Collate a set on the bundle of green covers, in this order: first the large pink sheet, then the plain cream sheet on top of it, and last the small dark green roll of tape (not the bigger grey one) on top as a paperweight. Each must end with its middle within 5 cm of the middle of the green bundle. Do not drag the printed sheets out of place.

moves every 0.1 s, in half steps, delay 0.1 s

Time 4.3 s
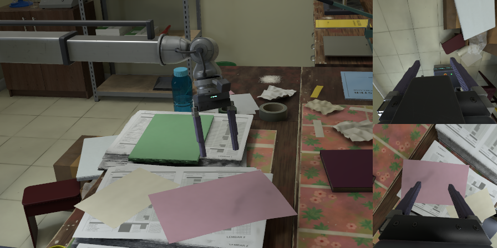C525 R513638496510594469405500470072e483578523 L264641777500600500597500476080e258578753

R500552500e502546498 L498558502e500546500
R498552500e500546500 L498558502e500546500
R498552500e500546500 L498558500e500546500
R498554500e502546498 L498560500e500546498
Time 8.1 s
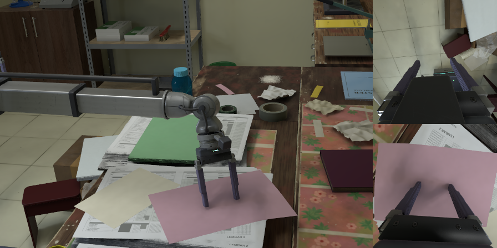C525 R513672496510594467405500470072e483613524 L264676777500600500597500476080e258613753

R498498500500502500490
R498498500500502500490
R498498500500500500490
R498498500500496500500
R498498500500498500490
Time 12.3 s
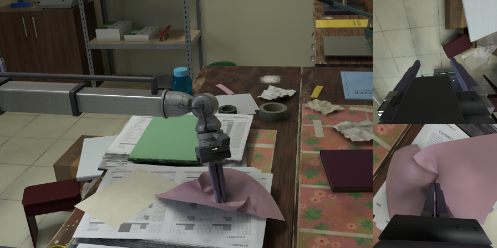C525 R513672496511592464405500470003e482613526 L264676777500600500597500476080e258613753

R498452500e498460502 L498456500e500460500
R498442500500500500495e499454504 L498446500e500454500
R498436502e497454509 L498440500e500454500
R500438502e499454506 L498440502e500454500
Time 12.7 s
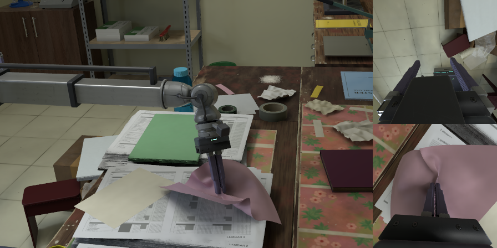C525 R513664496511592463405500470002e482606526 L264668777500600500597500476080e257606753

R500438500e498454502 L498438502e500454500
R498440500e500454500 L500440500e502454500
R498440500e498454500 L500438500e502454500
R498442500e500454500 L498440500e500454500
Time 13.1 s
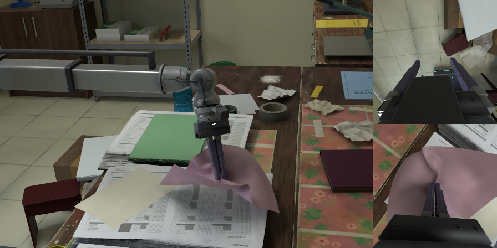C525 R513653496512592462405500470002e481596527 L264658777500600500597500476080e258596753

R498442500e500454500 L498442500e500454500
R498440500e498454500 L498440500e500454500
R498440500e498454500 L498440500e500454500
R498440500e500454500 L498440500e500454500
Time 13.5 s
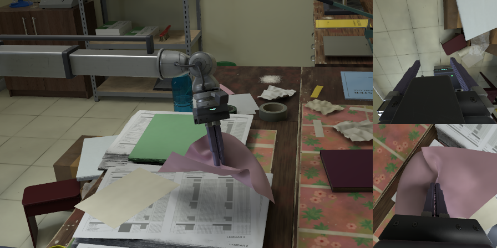C525 R513644496512592462405500470001e481586527 L264648777500600500597500476080e258586753

R498446500e500454498 L498446500e500454500
R498456500e503458493 L498456500e500458500
R498472500e501474496 L498472500e500474500
hold
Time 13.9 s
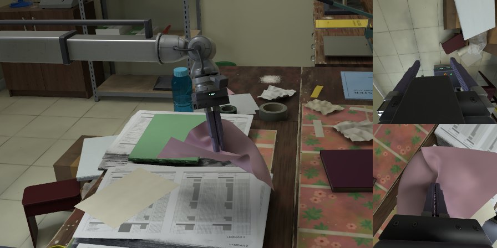C525 R513634496511592463405500470001e482576526 L264639777500600500597500476080e258576753

hold
hold
hold
hold
hold
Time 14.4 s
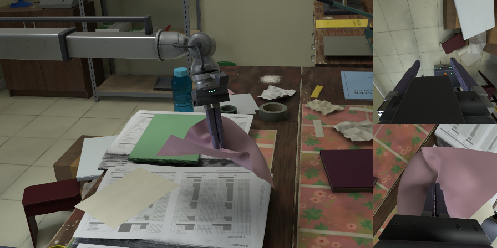C525 R513633496511592464405500470001e482575526 L264637777500600500597500476080e258575753

hold
R490496526500492500500
R482496554500484500500
R473496581500476500500
R467496595500470500500
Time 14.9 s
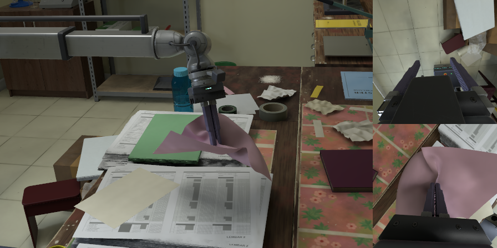C525 R511633503514592464407500463001e479575530 L264637777500600500597500476080e257575753

R464496603500468500500
R464496603500468500500
R464496605502468500500
R464498603502468500500
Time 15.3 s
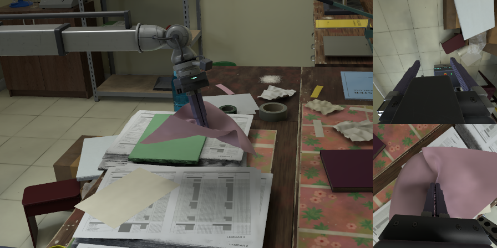C525 R504633525521592468418499443001e467575547 L264637777500600500597500476080e258575753

R464496603502468500500
R464496603500468500500
R464496605500468500500
R464498605500468500500
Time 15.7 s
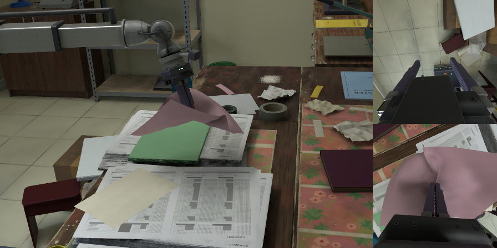C525 R497633546528592474433500426001e456575563 L264637777500600500597500476080e258575753

R464498603502468500500
R462498605502466500500
R462498605500468500500
R464496605500468500500
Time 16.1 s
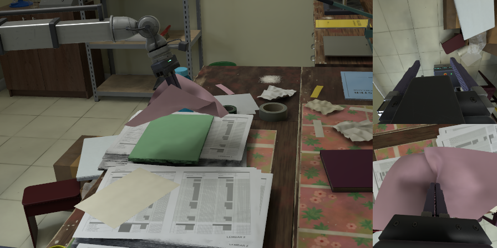C525 R490633568533593482453500412001e445575577 L264637777500600500597500476080e258575753

R464498603500468500500
R464498601502468500500
R469498584502474500500
R477498560500480500500
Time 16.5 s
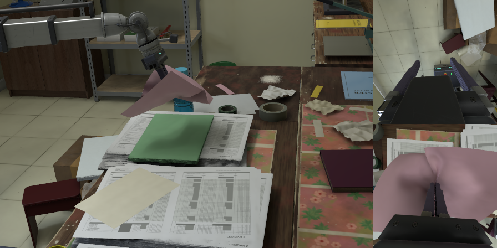C525 R483633590537592490473500404001e436575592 L264638777500600500597500476080e258575753

R489498530
R496498511
hold
hold
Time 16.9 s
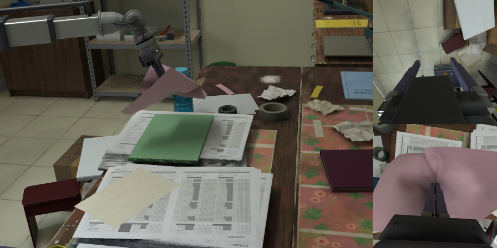C525 R481633596537593492479500402001e433575597 L264638777500600500597500476080e258575753

hold
hold
hold
R496498499
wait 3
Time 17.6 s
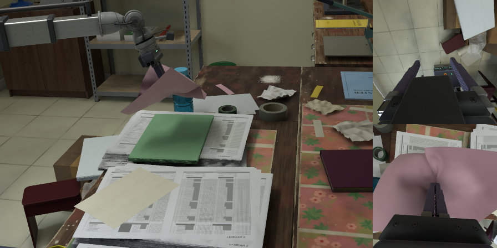C525 R481633595537593492479500402001e433575597 L264638777500600500597500476080e258575753

L498500500
R500504500e500508498 L498506500e500508500
R500516500e500520498 L498518500e500520500
R498530500e500534498 L498532500e500534500
R498544498e502542498 L500546500e500542500
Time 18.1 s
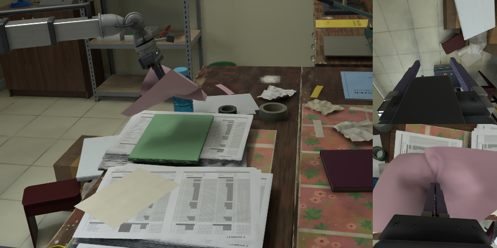C525 R481636595537592492479500402001e433576597 L264640777500600500597500476080e258576753

R498554498e506546497 L500556500e500546500
R498558500e508546497 L498560500e500546500
R498556500e506546499 L498558500e500546500
R498552500e502546500 L498558500e500546500
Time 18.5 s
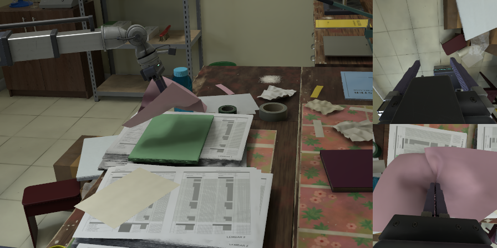C525 R481646595536593492479500402001e433586597 L264650777500600500597500476080e258586753

R498554500e500546498 L498558500e500546500
R498552500e502546500 L498558498e500546500
R500552500e502546498 L498556498e500546500
R500554500e502546498 L500558500e500546500
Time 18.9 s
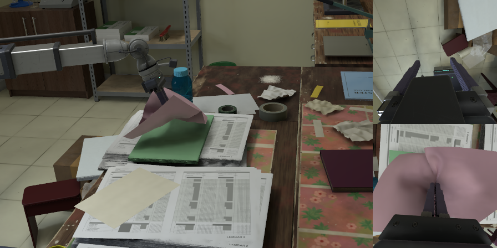C525 R481656595536593492479500402001e434596597 L264660777500600500597500476080e258596753

R498552500e502546498 L500556500e500546500
R498548500e496546499 L498552500e500546500
R498538500e492544499 L498542500e500544500
R498524500e494528499 L498528500e500528500
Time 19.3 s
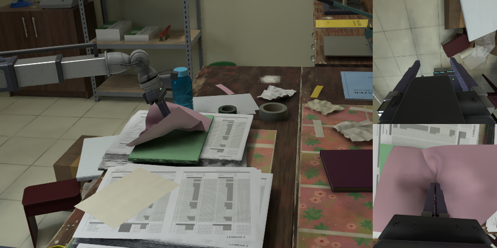C525 R481666595536593492479500402001e433606597 L264670777500600500597500476080e258606753

hold
hold
hold
hold
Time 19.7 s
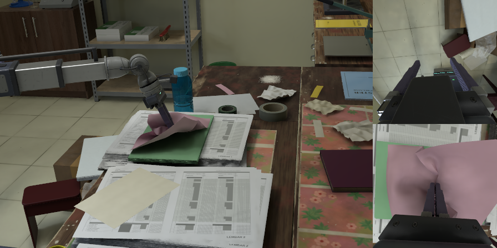C525 R481668595537592492479500402001e433610597 L264672777500600500597500476080e258610753

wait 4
L498500500
R498500498 L498502500
R498504500 L498504500
R500504500 L500506500
R500504500 L500506500
R500506500 L500506500
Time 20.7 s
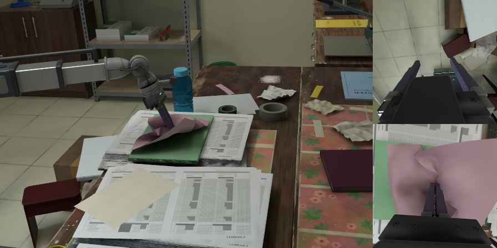C525 R481669595537592492479500402001e433611597 L264673778500600500597500476080e258611753

R498506500 L498508498
R498508500 L498508498
R498498500e500500500 L498498500e500500500
hold
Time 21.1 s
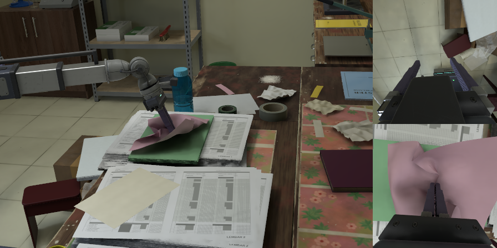C525 R481670595538592492479500402001e433612597 L263675777500600500597500476080e258612753

hold
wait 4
L500500500
R500500500
hold
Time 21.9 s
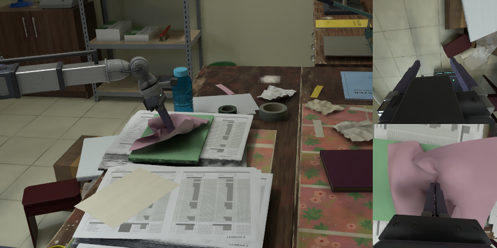C525 R481670595537593492479500402001e433612597 L264675777500600500597500476080e258612753

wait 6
R500498500500500500540
R500498500500500500540
R500500500500500500540
R500500500500500500540
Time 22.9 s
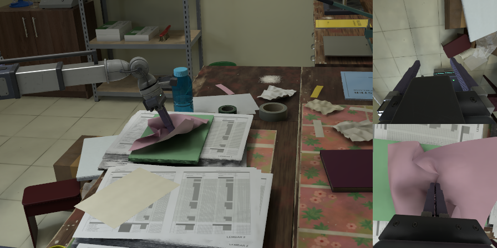C525 R481670595538592492479500402005e432612597 L264675777500600500597500476080e258612753

R500500500500500500540
R500500500500500500540
R500500500500500500540
R500500500500500500536
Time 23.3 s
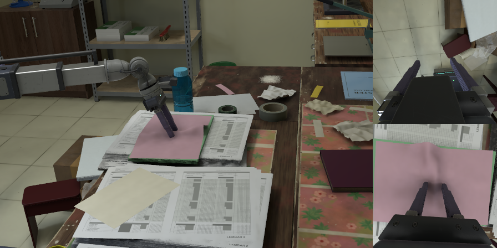C525 R481670595538592492479500402041e432612597 L264675777500600500597500476080e258612753

hold
hold
hold
hold
